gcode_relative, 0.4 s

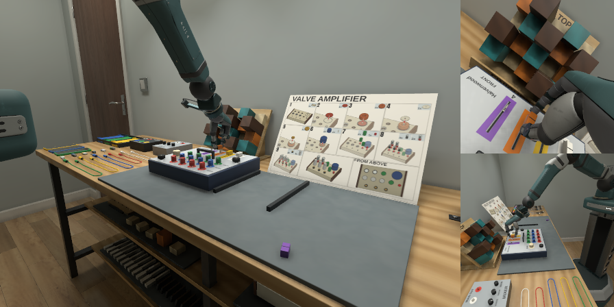R 729 -162 93, 9 12 -99, 90 -44 3, 11, tips 16 26 125, 15 61 126, 7 45 63. Base. Camera -104 -406 266, 94 23 -23, 24 -97 -1

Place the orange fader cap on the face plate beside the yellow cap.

G91 G1 X-0.2 Y-0.4 Z-1.2 A0.0 B0.0 C0.0 S0.0
M100 (thumb) -0.7 -4.2 0.9
M100 (index) -0.3 3.3 0.6
M100 (middle) -0.9 -1.0 3.2
